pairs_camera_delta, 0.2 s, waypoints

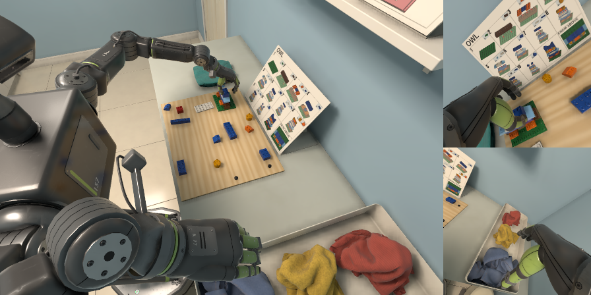R -9 173 377, 3 60 80, 99 -15 7, 96, tips 15 -12 123, 21 106 124, 4 106 125, -13 107 122, -28 104 102. L 31 -270 1068, 4 60 80, -96 23 -13, 42, tips 14 -18 125, 24 -75 125, 6 -75 125, -10 -41 65, -22 -40 58. Base. Camera 820, -3 -60 -80

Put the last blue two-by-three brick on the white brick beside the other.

R: position x=+0 y=+0 z=+0 | L: position x=+24 y=+37 z=-27 rotation rx=-0.1 ry=-0.3 rz=-0.3 thumb thumb_x=+0 thumb_y=+0 thumb_z=+0 index index_x=+0 index_y=+0 index_z=+0 middle middle_x=+0 middle_y=+0 middle_z=+0 ring ring_x=+0 ring_y=+1 ring_z=+1 little little_x=+0 little_y=+0 little_z=+0 | base forward=+0 left=+0 turn_left=+0.0
